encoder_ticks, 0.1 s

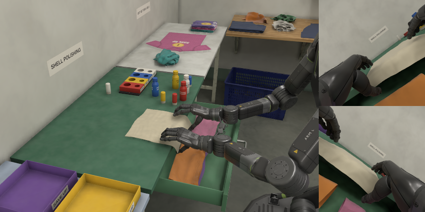R joints 23 8 -44 80 -63 -36 85, 595 -29 768, 74 7 -67, 67 6 74, 89, tips 15 -5 124, 21 99 126, 4 99 125, -12 99 121, -28 99 105. L joints 35 37 -64 90 -49 -41 102, 597 166 779, 72 -8 -69, -69 8 -72, 75, tips 15 -2 124, 21 -92 126, 4 -92 125, -13 -92 122, -28 -94 107. Torso joints 270. Base. Camera 327 1164 1553, 27 -83 -50, -95 -30 -1
2309,2144,1545,2961,1327,1641,3012,89,15,-5,124,21,99,126,4,99,125,-12,99,121,-28,99,105,2449,2472,1322,3073,1495,1584,3208,75,15,-2,124,21,-92,126,4,-92,125,-13,-92,122,-28,-94,107,270,0,0,2048

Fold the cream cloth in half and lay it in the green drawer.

2301,2149,1545,2979,1333,1636,3004,68,15,8,124,21,88,126,4,87,125,-12,87,121,-28,89,109,2444,2475,1324,3084,1501,1574,3205,53,15,-15,124,21,-81,126,4,-80,125,-13,-80,122,-28,-83,109,270,0,0,2048
